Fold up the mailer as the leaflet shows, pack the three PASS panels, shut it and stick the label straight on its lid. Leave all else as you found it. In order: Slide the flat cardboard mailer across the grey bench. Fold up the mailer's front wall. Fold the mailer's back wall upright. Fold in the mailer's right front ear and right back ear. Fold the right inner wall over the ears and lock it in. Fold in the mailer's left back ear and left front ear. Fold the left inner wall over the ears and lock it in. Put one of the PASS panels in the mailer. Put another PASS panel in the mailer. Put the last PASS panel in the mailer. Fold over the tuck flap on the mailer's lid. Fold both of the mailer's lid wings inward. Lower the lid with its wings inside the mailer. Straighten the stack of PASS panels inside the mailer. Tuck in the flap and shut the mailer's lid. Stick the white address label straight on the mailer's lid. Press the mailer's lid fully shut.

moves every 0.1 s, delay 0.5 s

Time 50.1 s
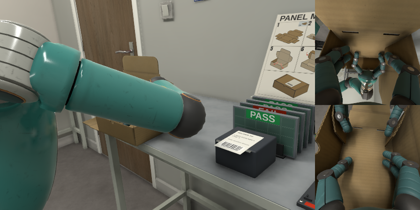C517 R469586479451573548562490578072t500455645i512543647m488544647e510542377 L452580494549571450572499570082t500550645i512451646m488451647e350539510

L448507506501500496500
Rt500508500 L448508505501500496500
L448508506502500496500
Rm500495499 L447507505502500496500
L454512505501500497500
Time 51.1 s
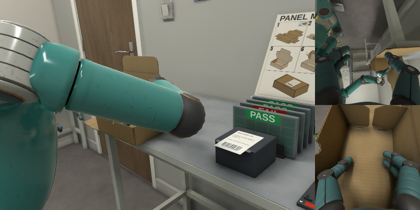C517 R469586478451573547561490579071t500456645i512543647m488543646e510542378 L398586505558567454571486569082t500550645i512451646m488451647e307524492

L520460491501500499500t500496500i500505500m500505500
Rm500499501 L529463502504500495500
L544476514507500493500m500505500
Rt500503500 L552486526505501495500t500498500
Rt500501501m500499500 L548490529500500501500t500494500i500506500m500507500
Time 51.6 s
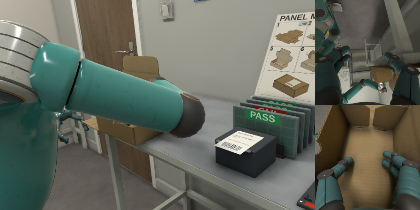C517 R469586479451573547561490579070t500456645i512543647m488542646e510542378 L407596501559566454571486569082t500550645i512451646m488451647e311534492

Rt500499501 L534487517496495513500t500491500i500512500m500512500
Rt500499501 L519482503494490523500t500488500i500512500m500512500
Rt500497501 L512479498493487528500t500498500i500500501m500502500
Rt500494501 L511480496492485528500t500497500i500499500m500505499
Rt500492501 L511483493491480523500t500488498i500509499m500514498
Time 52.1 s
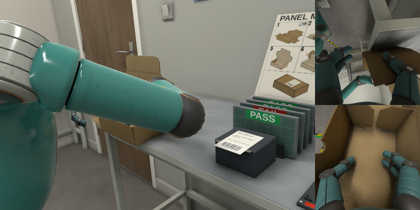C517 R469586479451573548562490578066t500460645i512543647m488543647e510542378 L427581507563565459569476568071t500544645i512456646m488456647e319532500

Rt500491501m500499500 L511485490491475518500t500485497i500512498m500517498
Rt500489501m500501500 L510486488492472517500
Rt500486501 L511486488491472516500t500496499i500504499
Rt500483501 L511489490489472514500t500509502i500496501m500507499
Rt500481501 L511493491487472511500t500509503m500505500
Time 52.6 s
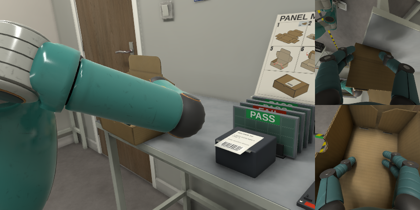C517 R469586479451573548562490578063t500463645i512543647m488543647e510542378 L435572508541582460555512582057t500535645i512464647m488458647e338523512

Rt500480501 L509496491485471510500
R498514496t500481501 L509497491484471510500t500503501e503505499
Rt500483501 L510500491483473509500m500497501
Rt500485501 L512504490484474509500m500494501
L512511488489477510500m500492501
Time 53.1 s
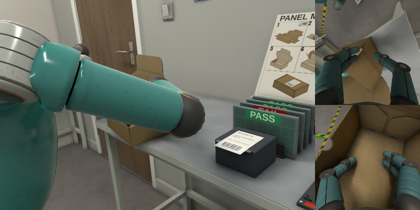C517 R470586479452573549562489578064t500462644i512543647m488543647e510542378 L440565502535586464498539592039t500528645i512472646m488472646e345517516

Rt500489500 L513516488497482512500m500491501
Rt500488500 L513522490509490517500m500491502
L510523494516496519500
L508515498513498513500
Rt500482500
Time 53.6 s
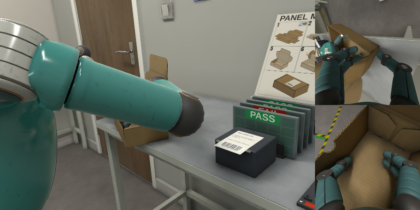C517 R470586479451573548562490578072t500454646i512543647m488543647e510541378 L445566497539583460450556566041t500531646i512470646m488475646e347520516

Rt500481499 Lm500494502
Rt500479499
L504510501
Rt500478499
Rt500477499
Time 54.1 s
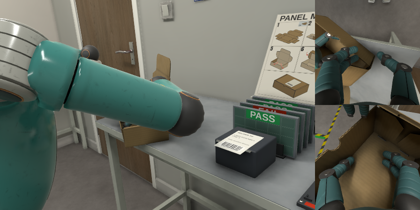C517 R471586479452573549562489578066t500460646i512543647m488543647e510541378 L447572494525594477436534569043t500531646i512470646m488471646e359520518

Rt500476499
Lm500494503
Rt500476498
Rt500475498
hold
hold
Rt500475499
hold
Lm500493503
Rt500475498
hold
Rt500475498
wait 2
Lm500492502
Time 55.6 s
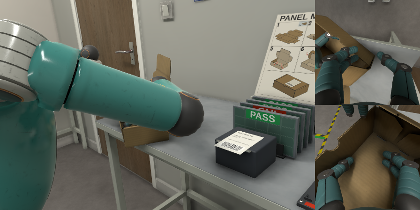C517 R471586480452573549562489577068t500458645i512543647m488543647e510541378 L447571494526594477436534569043t500531646i512470646m488471647e359520518

Rt500474498
hold
hold
hold
hold
hold
hold
hold
hold
hold
hold
hold
hold
Lm500492503
Rt500473498
hold
hold
hold
Lm500491502
hold
Rt500474498
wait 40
Lm500492501
hold
hold
Lm500492502
hold
hold
Rt500475498 Lm500493503
hold
hold
hold
hold
hold
hold
hold
hold
hold
hold
hold
hold
hold
hold
hold
hold
hold
hold
hold
Lm500493503
hold
hold
hold
hold
hold
hold
Lm500492502
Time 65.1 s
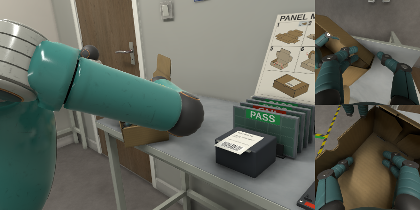C517 R471586480452573549562489577069t500458645i512543647m488543647e510541378 L447571494525594477436534569044t500531646i512470646m488470647e359520518

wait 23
Rt500475497
hold
hold
Rt500475498 Lm500493501
hold
hold
Rt500476499 Lm500493502
hold
hold
hold
hold
Lm500494503
Rt500476499
hold
hold
Rt500476500
hold
hold
hold
hold
hold
Rt500476498
hold
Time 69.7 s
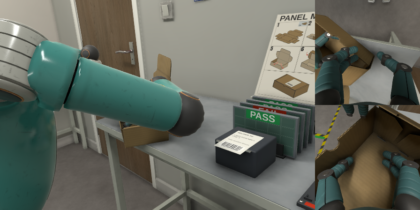C517 R471586480452573549562489577069t500458645i512543647m488543647e510541378 L447571494525594477436534569044t500531646i512470646m488470647e359520518

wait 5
Rt500476498
hold
R501501501500500500500
Rt500476498
Rt500478497
Rt500482497 Lm500497501
Rt500484498 Lm500498501
Rt500485498 Lm500499501
R501501500500500500500t500486499 Lm500500501
Rt500487499 Lm500501501
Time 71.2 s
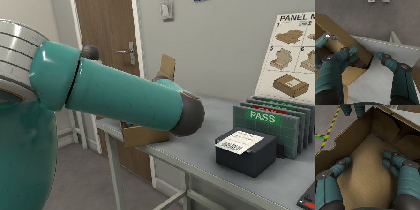C517 R473586480452573549563489577075t500452645i512543647m488543647e510541378 L448572494525594477436534569046t500531646i512470646m488467648e359520518

R499501500t500490499 Lm500503500
Rt500493499 Lm500504500
R501500500500500500500t500495499 Lm500505500
Rt500496500 Lm500506500
R500501500t500499500 Lm500507500
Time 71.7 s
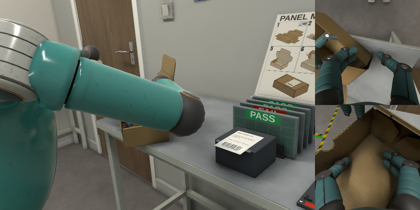C517 R474586481453573550563487577078t500448645i512543647m488543647e510541377 L448572494525594477436534568046t500531646i512470646m488465648e359520518

Rt500501500 Lm500508500
Rt500502500 Lm500509499
Rt500507501i500497500m500496500 L491505499m500510499
Rt500514500i500491499m500491499 L476497498m500511499
Rt500521499i500486499m500486499 L469492509500502500500m500512499
Rt500501500i500503500m500503500 L476493529498508495500m500504499
R496501498498499499500 L484496544497512492500m500497500
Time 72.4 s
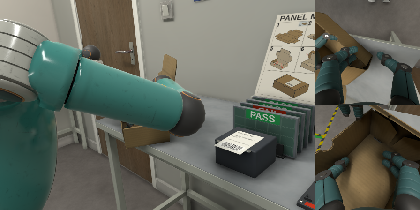C517 R474585481453572551563487577078t500448645i512543647m488543647e510541377 L449572494525594477435534568046t500531646i512470646m488465647e360520518

R492501495 L488498549498513491500m500495500
R494500493498505499500 L493499549498513490500
R503501492498516500500m500502500 L500501548498513490500m500497500
R508501493499524502500 L509503546498514490500
R511501494499527502500 L517505544499514490500
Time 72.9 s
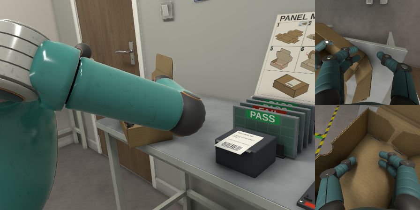C517 R474585481453572551563487577053t500465645i512534646m488534646e510541377 L439569499526593475439536571041t500531646i512470646m488476646e349514517

R511501495499527502500 L527506536499512491500
R510500495499527502500 L536506523499509493500
R508507496499521502500 L543506512500508494500
R504518499500511501500 L548505507500507495500
R501521500 L539504504500505496500
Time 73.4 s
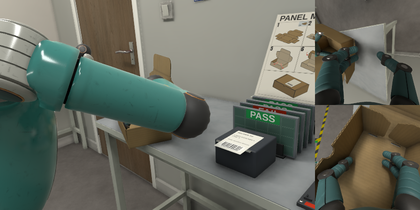C517 R475585477467574558580489560070t500456645i512543646m488543647e513541370 L438568527536585462469549582044t500531646i512470646m488470646e352519517

R500519498 L519503502
L504503502
R501519498
Rm500500502
Rt500498501m500499502
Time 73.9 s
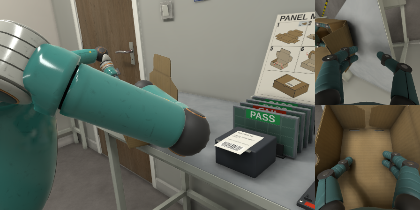C517 R479586477487573567595490529070t500456645i512543646m488543646e510547366 L459569536539579453490554584044t500531646i512470646m488470646e380524516

hold
Rt500498501m500499502
Rt500497501m500499502
hold
L501500502
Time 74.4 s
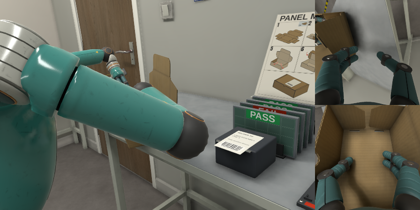C517 R479586477487572568595490529070t500457645i512543646m488544646e510548366 L461570536540579454491554584044t500531646i512470646m488470646e380524516

L502500503
Rm500500502
Rt500497501
L501500501
hold
L501500499499500501500
L501501486497499504500
Rt500496500 L502502471495498507500
L503499465494498508500
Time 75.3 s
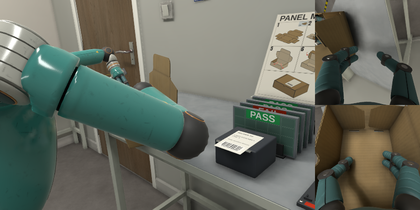C517 R479586476487572568595490529070t500456646i512543646m488543646e510548366 L461570537540579454491554584044t500531646i512470646m488470646e381524516

L504494465494499508500
L506489467495501508500
L508486467496503508500
L509490466496503507500
R500520498496499501500m500502501 L508498465497503507500
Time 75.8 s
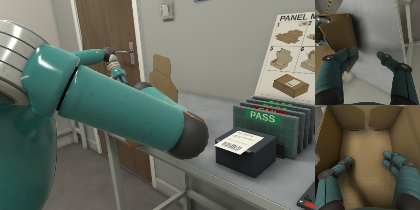C517 R479586476487572568595490529070t500456646i512543646m488543647e510548366 L462570530536579451487556582044t500531646i512470646m488470646e379525516

L508506466502502507500
L509513470509502507500i500499501
Rm500502502 L507520480518501508500
L505522489524500508500i500498501
L503515496517500504500
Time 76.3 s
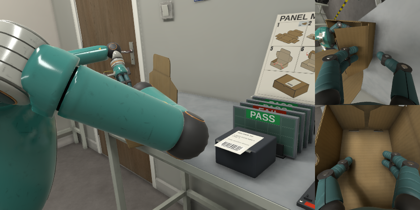C517 R479586477487572568595490528071t500455645i512543646m488543647e510548366 L465565509523579444479560577044t500531646i512471646m488470646e382524516

L501507499506500501500i500498500
hold
hold
L501510499510500504500t500495499i500504500m500504500
L502517498519501506500t500494499i500505499
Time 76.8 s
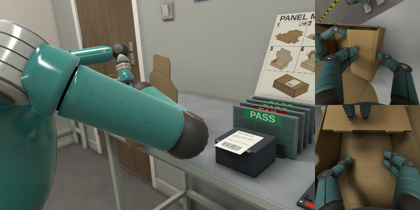C517 R479586477487572568595490529070t500456645i512543646m488543647e510548366 L468572498510594467473534590044t500531645i512470647m488470646e388522515

Rm500503501 L502520498519501506500
L501524499515500505500
L500523501511500504500t500496500m500502500
L500519503508500503500t500493499i500502500m500503499
Rt500495501 L500511505501500501500t500493499i500504500m500504500
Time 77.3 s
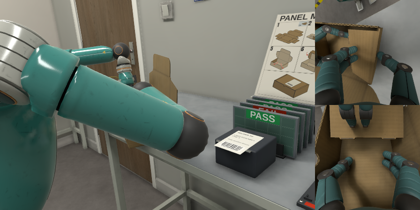C517 R479586476487572568595490529070t500456645i512543646m488543647e510548366 L468575498507598480472521594042t500530645i512471647m488471646e391520515

L499505505493500498500t500493499i500505500m500504500
Rm500502502 L499504505490500497500t500493499i500506499m500504500
L500503506489500498500t500492499i500507499m500506499
Rt500494500 L500503505489500498500t500492498i500508498m500508498
L500503505489500497500t500493499i500509498m500509498
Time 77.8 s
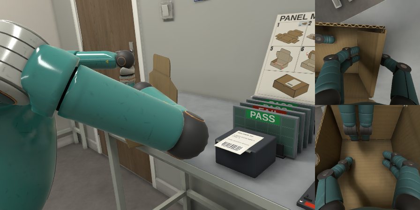C517 R479586476487572568595490529070t500456645i512543646m488544646e510548366 L468583498500600503472497596032t500525644i512475645m488477645e395522513

Rm500503502 L500502505489500497500t500492499i500509498m500509498
L500502505488500497500t500492498i500509497m500509497
L500502505487500497500t500491498i500511497m500511497
L500501505487500496500t500491498i500513496m500513496
Rm500504501 L500500503491500497500i500514495m500514495
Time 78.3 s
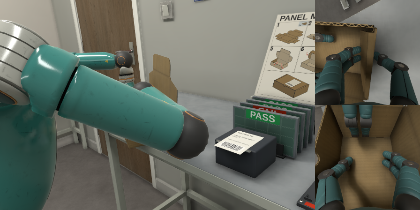C517 R479586476487572568595490529070t500456646i512543646m488543647e510548366 L467583500504599488472513595024t500519643i512479646m488479646e391523514

L501500502t500491497i500513495m500513495
Lt500490497i500512495m500512496
Rm500504501 Lt500489496
Rm500505501 Lt500488496i500510496m500510496
Lt500487495i500510496
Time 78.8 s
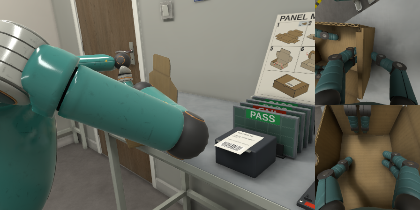C517 R479586477487572568595490528071t500455645i512543646m488543647e510548366 L467583502511594466474535590013t500514642i512484646m488484646e386527514

L501500499499500500500t500486495m500510496
L501501500497500499500t500485494i500512495m500511496
Rm500505502 L502501500494500499500t500484493m500512495
Li500513494
Lt500483492i500514493m500514493
hold
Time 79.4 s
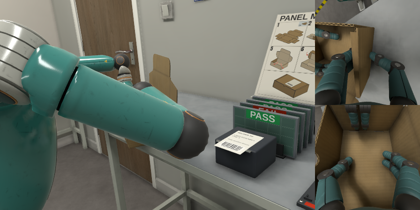C517 R479586477487572568595490529070t500456645i512543646m488543646e510548366 L467583502511593465474536589005t500512643i512490644m488490644e386527514

Lt500482491i500516492m500515493
L502501499501500500500
L502501498509500503500t500481490i500517491m500516492
L502502496518500506500
Rt500494500m500506501 L502503496523501507500t500479490i500518491m500517492
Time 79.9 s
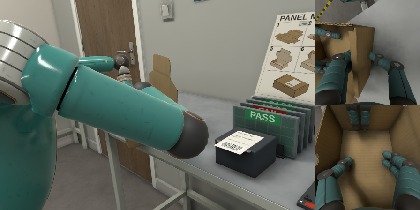C517 R479586477487572568595490529070t500456645i512543646m488543647e510548366 L467583502512591461474541588005t500511643i512490645m488490645e386527514

L502504496524501507500
L501505496524500507500t500477488m500516492
L501506497523500507500
L501505499515500505500t500475486
hold
hold
